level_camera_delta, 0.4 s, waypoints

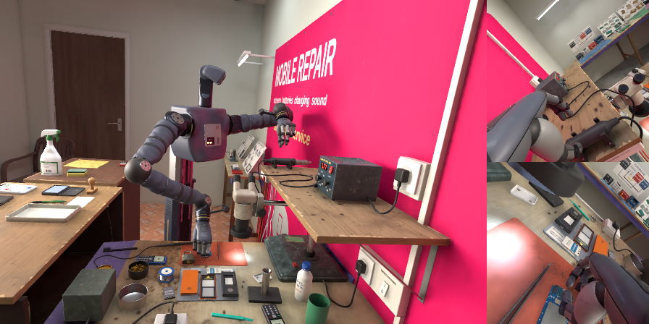R -101 624 1008, 0 100 0, 21 0 -98, 0, tips 17 36 106, 18 58 108, 7 44 73, -10 41 65, -21 39 59. L 193 162 1229, 4 94 -34, -12 34 93, 46, tips 15 -16 125, 23 -77 125, 6 -78 125, -10 -41 66, -21 -39 59. Base. Camera 630, 2 21 98, 100 -9 0

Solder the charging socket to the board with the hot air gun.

R480459454500449498500t500500500i500500500m499500501r500500501l500500501 L501541485500502500499t500501500i500500500m500500500r500500499l500500500 B500500500
